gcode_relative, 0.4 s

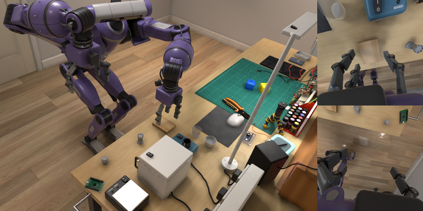R 491 -426 270, 0 0 -100, 0 -100 0, 128. L 680 -159 59, -1 -1 -100, 0 -100 1, 84. Camera 1178 -887 856, -46 62 -64, 75 65 9

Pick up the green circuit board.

T1 G91 G1 X-0.3 Y0.0 Z0.3 A0.0 B0.0 C0.0 S64.4
T2 G91 G1 X6.1 Y2.5 Z63.8 A-1.0 B5.2 C-3.6 S58.1
